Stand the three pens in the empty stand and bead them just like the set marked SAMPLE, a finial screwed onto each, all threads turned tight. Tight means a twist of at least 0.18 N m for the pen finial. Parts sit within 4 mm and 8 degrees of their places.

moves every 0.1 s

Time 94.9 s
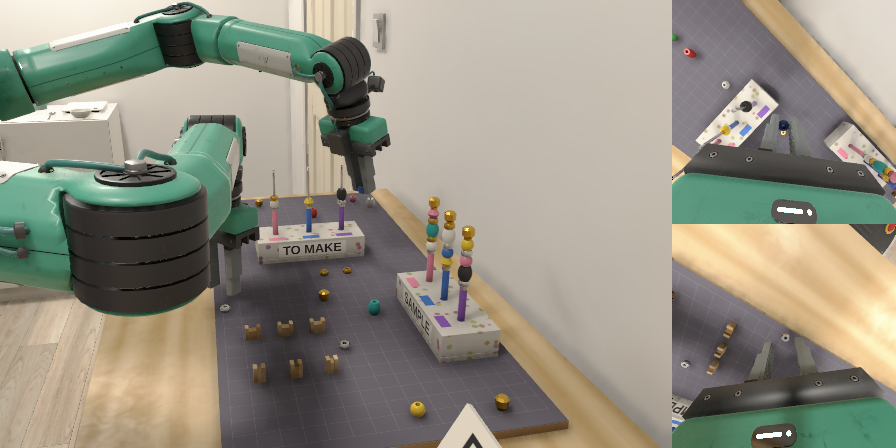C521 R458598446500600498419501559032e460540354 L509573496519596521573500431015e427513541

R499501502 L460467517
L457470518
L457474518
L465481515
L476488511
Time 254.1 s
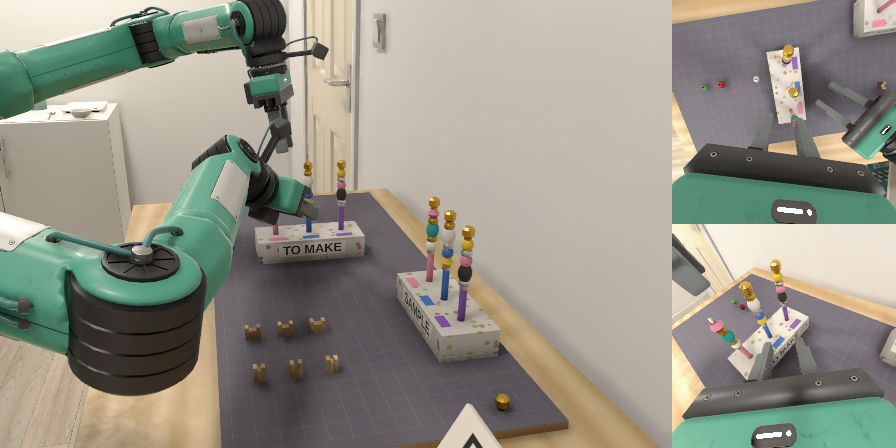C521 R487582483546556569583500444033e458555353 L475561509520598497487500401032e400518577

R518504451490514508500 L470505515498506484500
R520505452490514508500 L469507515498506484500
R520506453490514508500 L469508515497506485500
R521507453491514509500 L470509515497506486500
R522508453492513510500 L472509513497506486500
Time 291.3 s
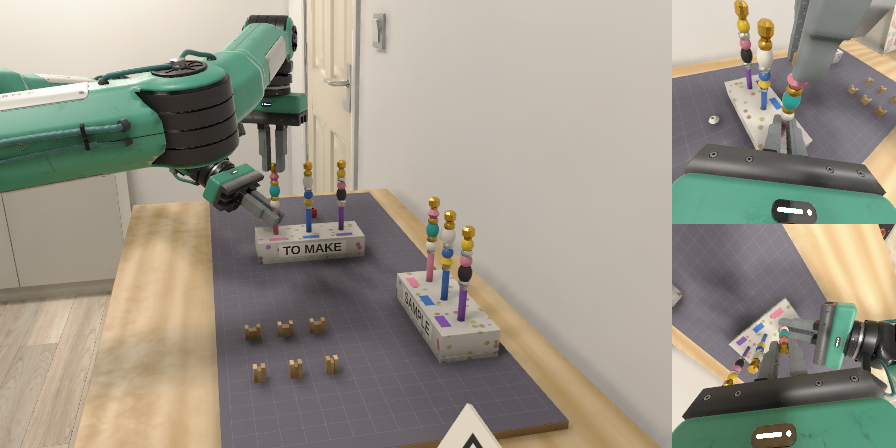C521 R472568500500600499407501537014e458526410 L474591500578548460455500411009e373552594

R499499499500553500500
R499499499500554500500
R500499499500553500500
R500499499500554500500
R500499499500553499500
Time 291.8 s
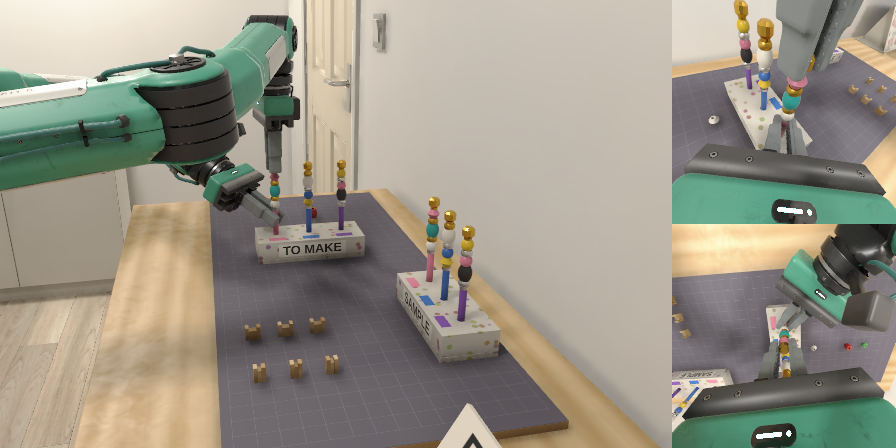C521 R472568500500600499479501598014e458525410 L474591500578548460455500411009e373552594

R499499499500554499500
R500499499500554500500
R500499498500554500500
R500499498500550499500
R499499499500531499500
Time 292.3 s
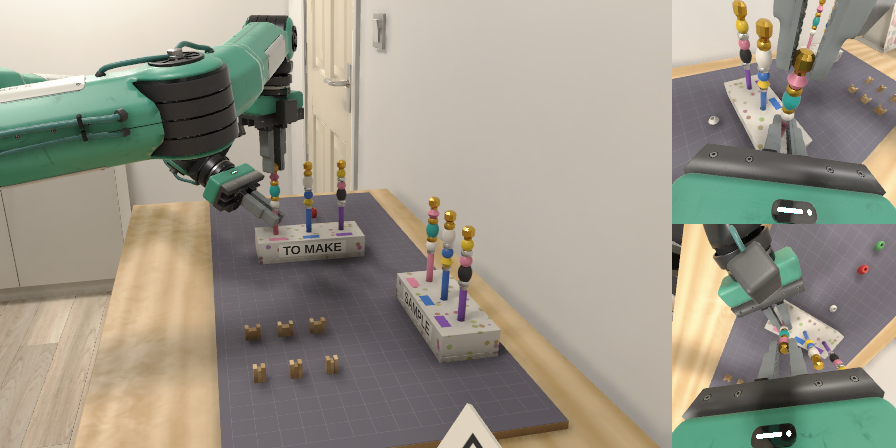C521 R473568500501600499569500572014e458524409 L474591500578548460455500411009e373552594

R499499499500512500500
hold
hold
R500499499501492500510
R499499499501483500509
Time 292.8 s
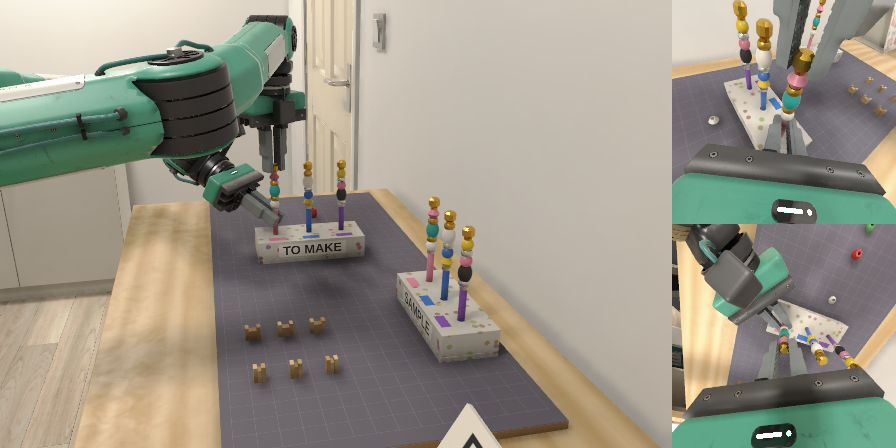C521 R473568500501600499573500568016e457524409 L474591500579548461455500411009e373552594

R499499498500471500500
R499499498500460500500
R499499499500456500500
R499499499500456499500
R499499499500455499500
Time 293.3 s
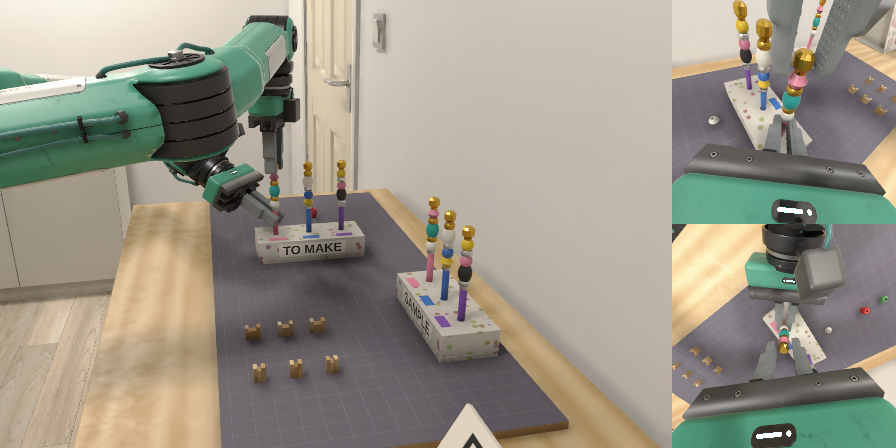C521 R473568500501600499513501599023e458525409 L474591500579548460455500411009e373552594

R499499499500455500500
R499499499500456500500
R499499499500455500500
R499499499500456500500
R499499499500459500477
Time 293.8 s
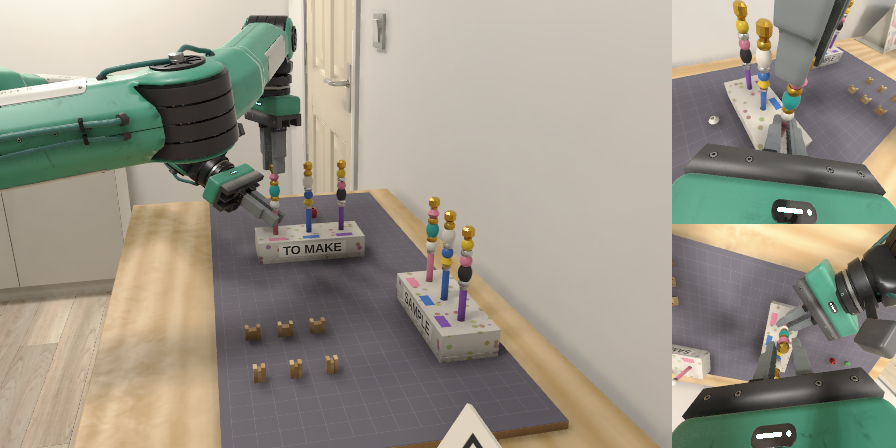C521 R473568500501600499435502576023e458525410 L474591500579548460455500411009e373552594

R499499498501474500500
R499499498501493500500
R499499499500511500500
R499499499500521500500e499503503
R499499499500525500500
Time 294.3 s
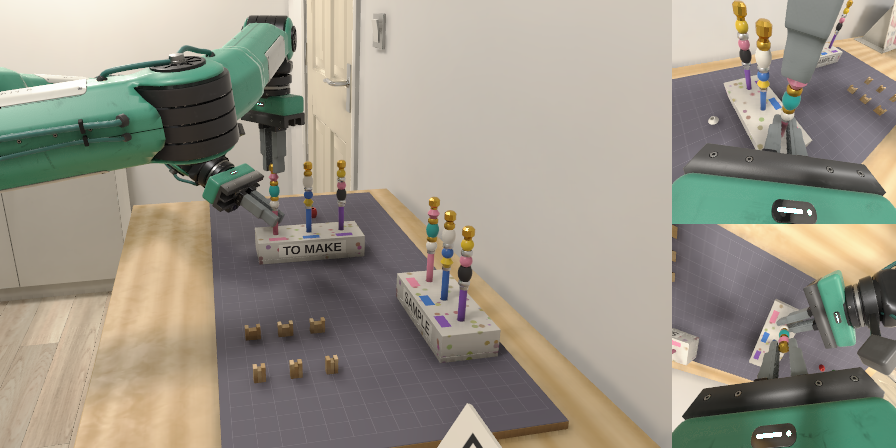C521 R473568500501600499427501568015e458526410 L474591500578547460455500411009e373552594

R499499499500524500500
R499499499500516500500
hold
hold
hold
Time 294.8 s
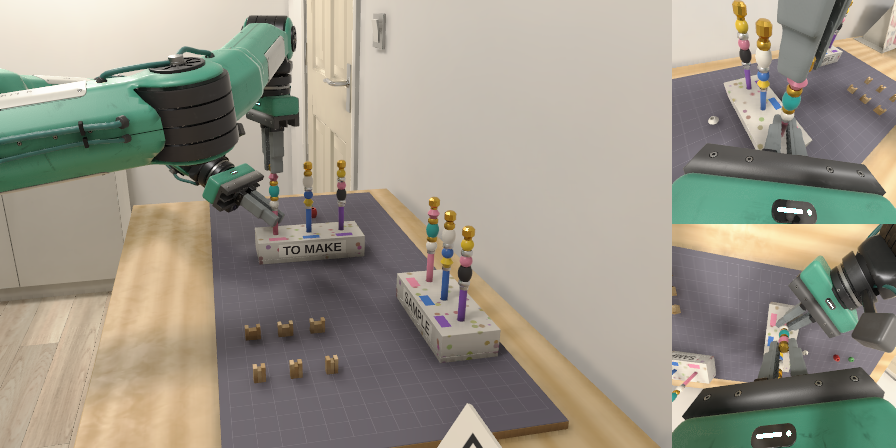C521 R472568500501600499448502585014e457526410 L473591500578548460454500411008e373552594

L499499499500499500516
hold
hold
hold
L499494499
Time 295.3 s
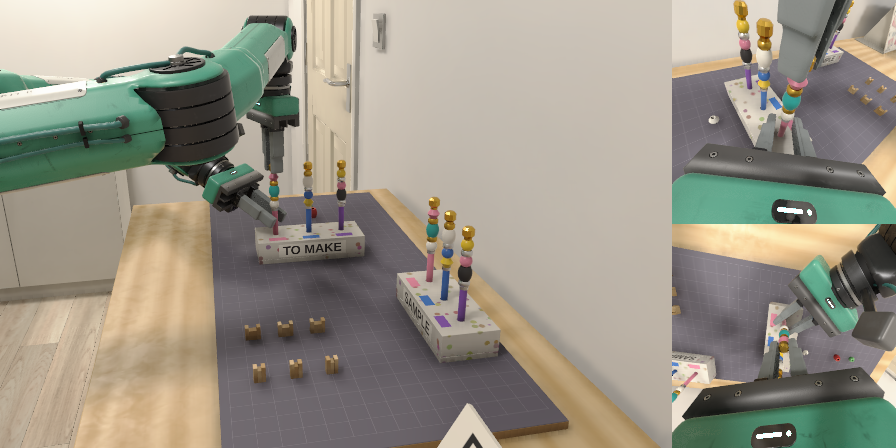C521 R473568500501600499449501586014e458526410 L473591500579548461455500411024e373552594

L499485499
L499483499
L499488499
hold
L500498499
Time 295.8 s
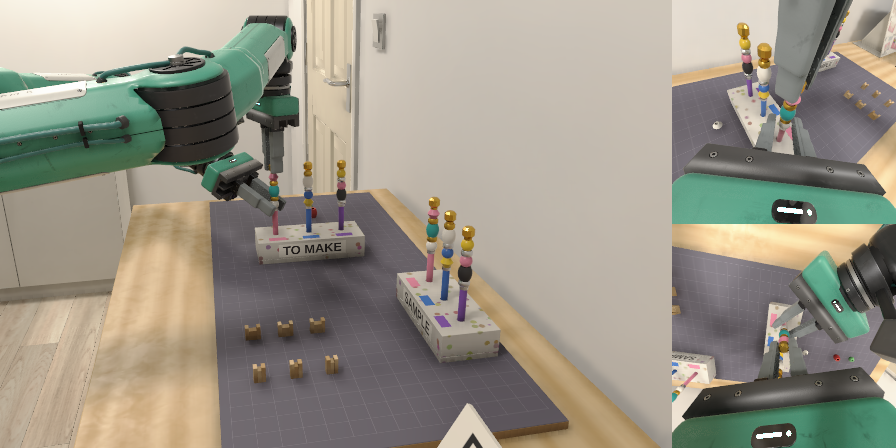C521 R472568500501600499448501586014e458526410 L473586500579548461455500411024e373549594

hold
L499499499500500500476
hold
hold
hold
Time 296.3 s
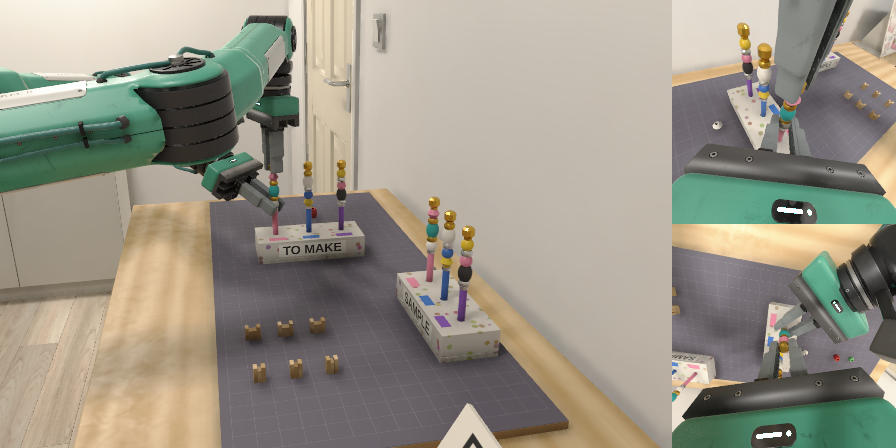C521 R472568500501600499448501586014e458526410 L474586500579548461455500411015e373549594

R500499498500511500500
R500499498500530500500
R499499498500544500500
R499499499500548500500
R499499499500546500500
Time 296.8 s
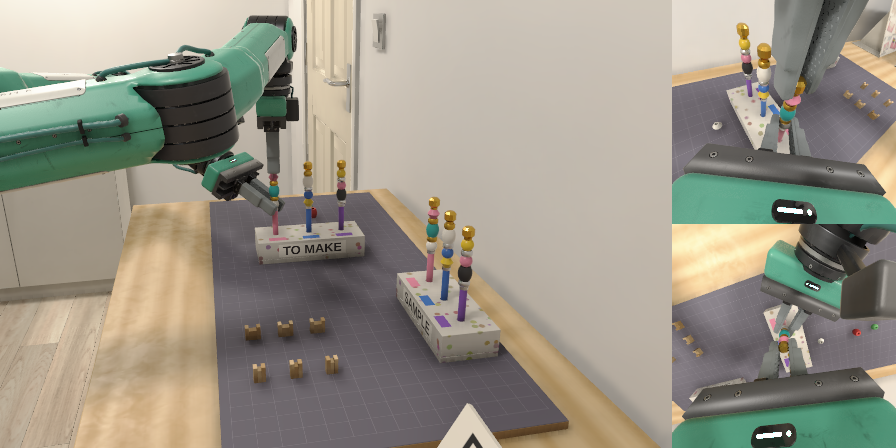C521 R472568500501600499492501600014e458525409 L474586500578548460455500411015e373549594

R499499499500544500500
R499499499500542500500
R499499499500539500500
R499499499500536500500e500503502
R499499499500532500500
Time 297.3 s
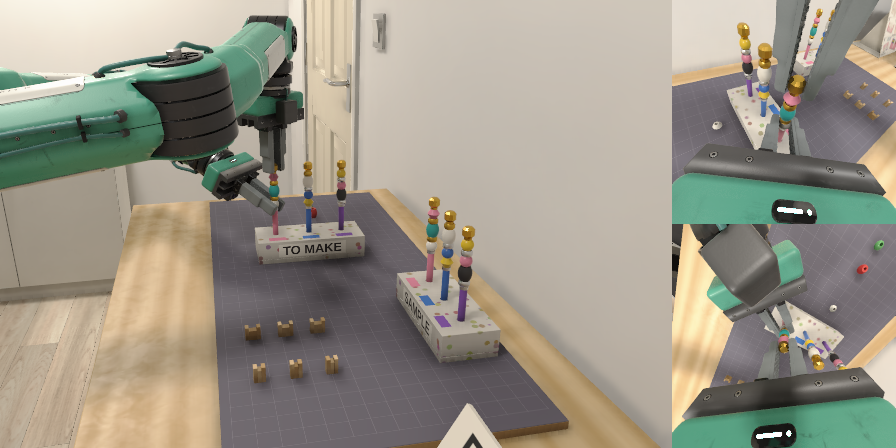C521 R472568500501600499568500573014e458525409 L474586500578548460455499411015e373549594

R500499499500523500500
R500499499500511500500
hold
hold
L499499498501500500515
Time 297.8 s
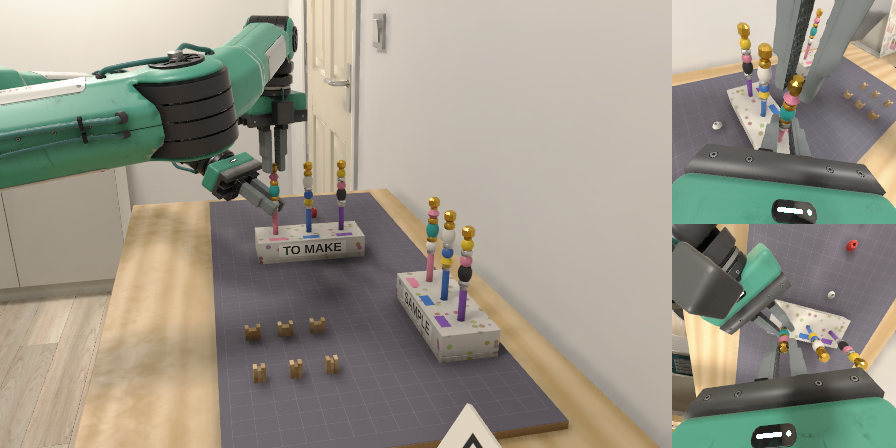C521 R473568500500600499581501558014e458525410 L474586500578548460455499411015e373549594

hold
hold
hold
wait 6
R499500498
R499500498501500499518
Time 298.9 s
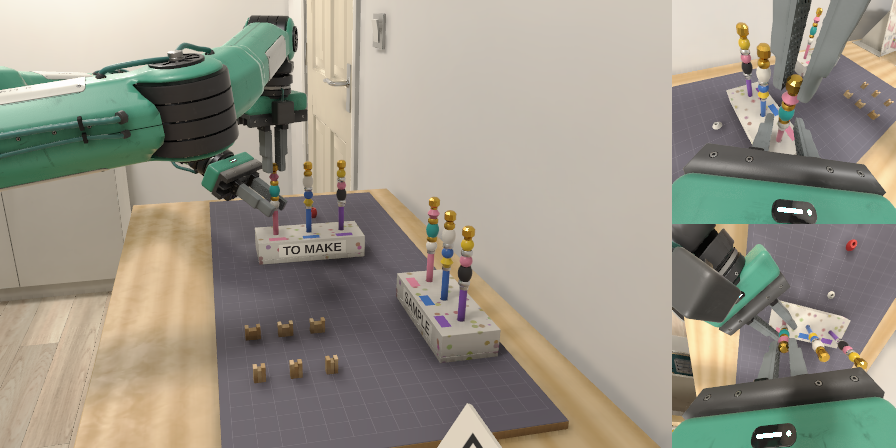C521 R473568500500600499582500558014e458525409 L473586500578548460455500411030e373549594

hold
hold
hold
hold
hold
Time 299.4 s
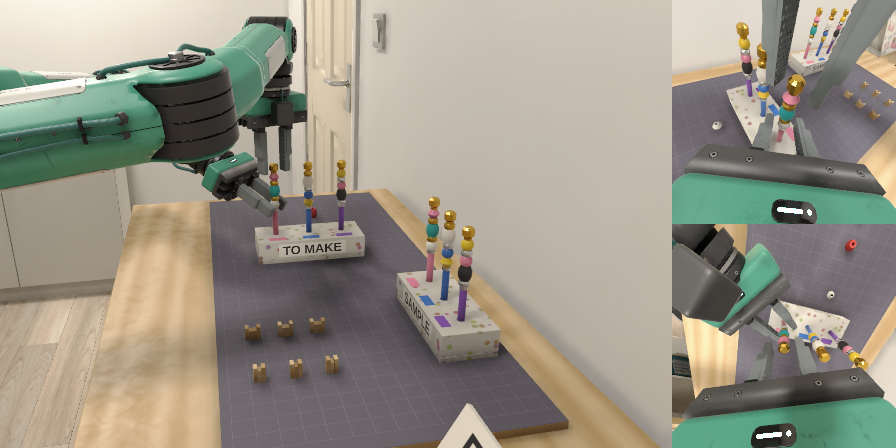C521 R473568500501600500582499558032e458525409 L474586500578548460455500411030e373549594

hold
R499492499 L492497503501500501503
R499483499 L484495507502500502500
R498471499 L473492512504499507500
R498463499 L464489515506500512500
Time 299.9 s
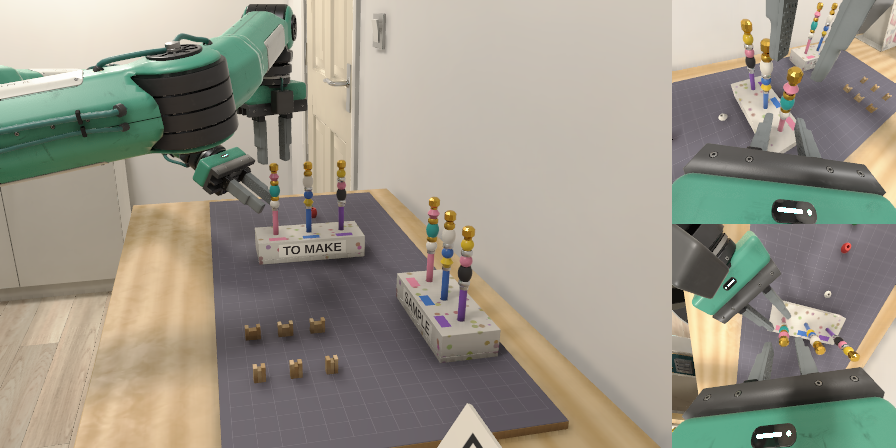C521 R473564500501600500582499558032e457521410 L469585503577551461455500411033e368545596

R499458498 L460486516507500514500
R499459499499500501500e490474508 L461486515507500514500
R499469499e490474507 L470488511505500511500
R500479499500500500500 L479491508503500507500
R500489498 L490495503502500503500
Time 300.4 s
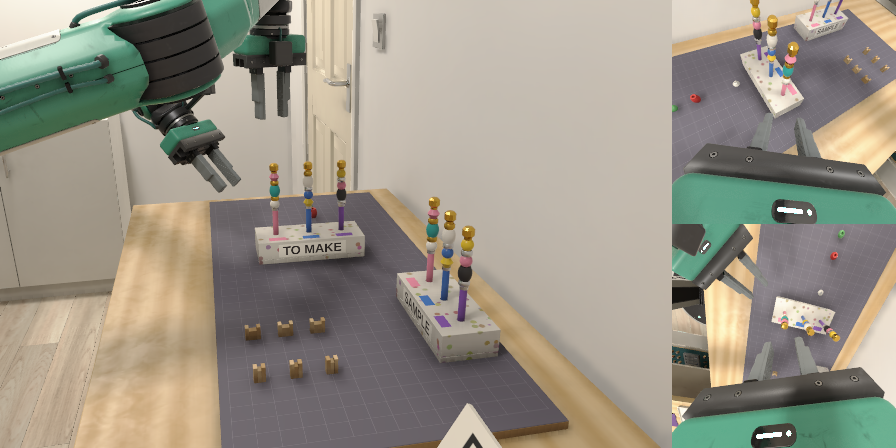C521 R472544500500600499582500558032e453509412 L450578511564570468455500410033e356536600

hold
hold
L499499499
hold
hold
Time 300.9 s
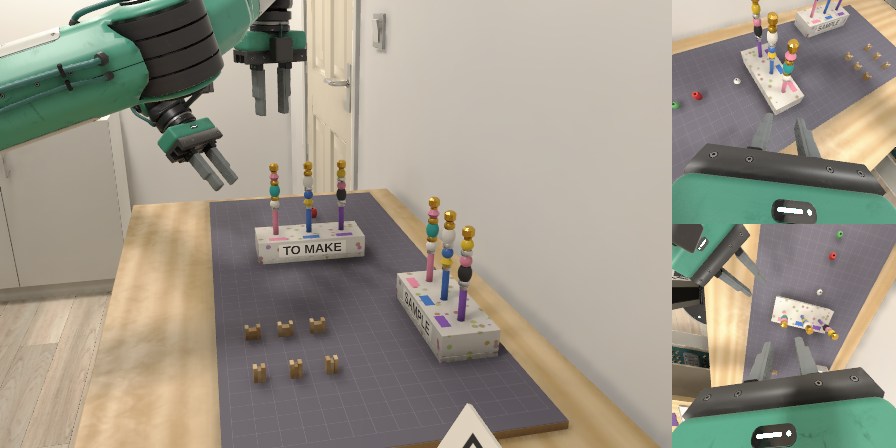C521 R473543500500600499582500558032e453508412 L450578511563571469455500411033e356536600

hold
hold
hold
hold
R499499499
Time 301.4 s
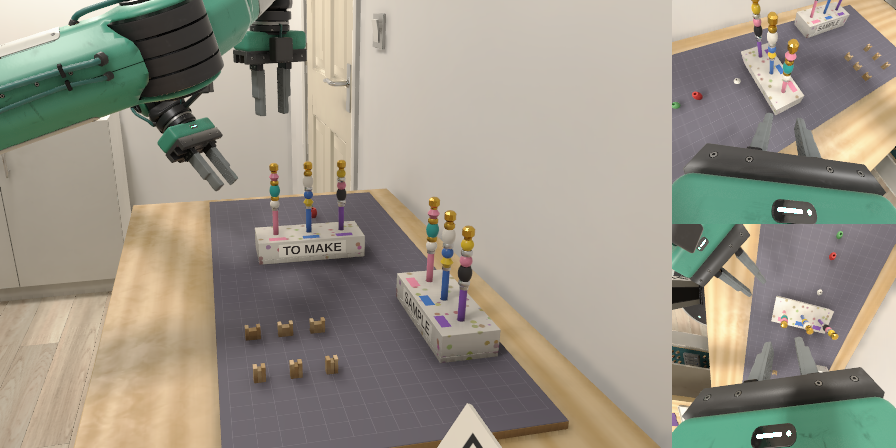C521 R473543500500600499582500558032e453508412 L450578511563571469455500411033e356536600

hold
hold
hold
hold
hold
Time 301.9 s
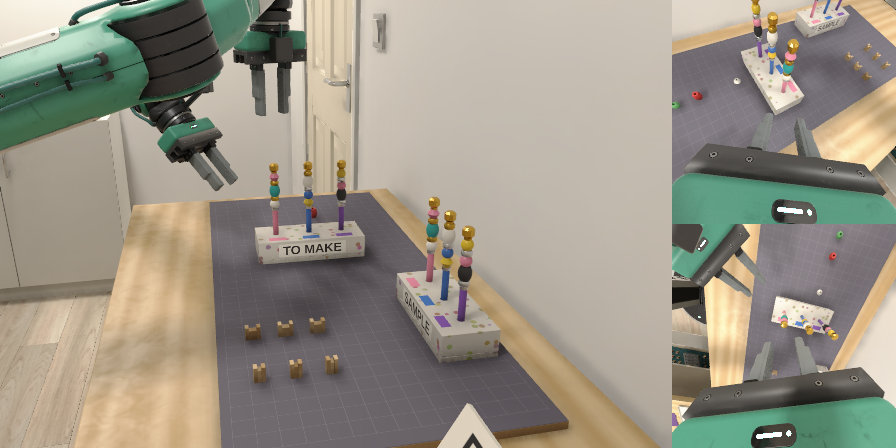C521 R473543500500600499582500558032e453508412 L450578511563571469455500411033e356536600

done
